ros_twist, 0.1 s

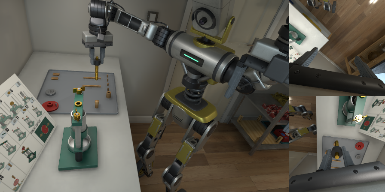R 394 -267 347, 0 -1 -100, 98 -21 0, 29. L 415 342 535, 0 0 -100, 0 100 0, 110. Base. Camera 813 385 739, -62 -53 -57, -72 67 17

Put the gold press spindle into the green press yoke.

right_twist: {linear: {x: 0.195, y: 0.147, z: 0.110}, angular: {x: 0.00, y: 0.03, z: 0.97}}
right_gripper: {position: 0.023}
left_twist: {linear: {x: 0.000, y: 0.000, z: 0.000}, angular: {x: 0.00, y: 0.00, z: 0.00}}
left_gripper: {position: 0.110}
cmd_vel: {linear: {x: 0.000, y: 0.000}, angular: {z: 0.00}}
